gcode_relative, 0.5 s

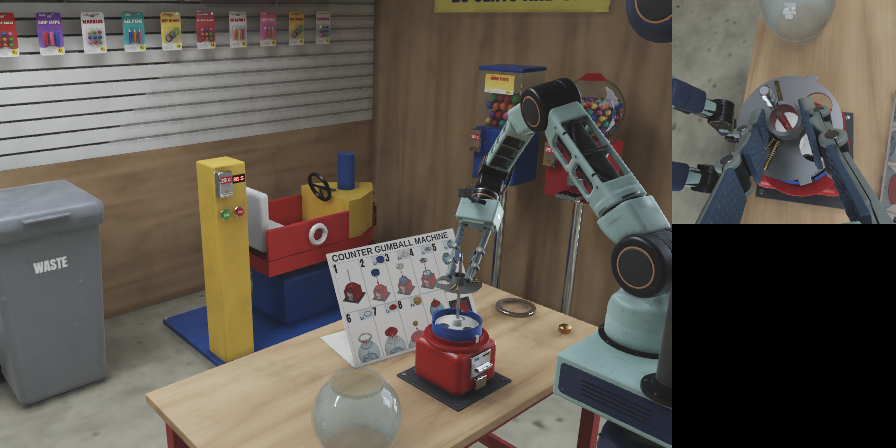R 485 -51 1025, -20 64 -74, 95 30 -1, 32. Base. Camera -409 1074 1604, 73 -61 -31, -64 -77 0

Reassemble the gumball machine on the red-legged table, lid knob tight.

G91 G1 X0.1 Y-0.2 Z-72.1 A0.0 B0.0 C0.0 S22.1
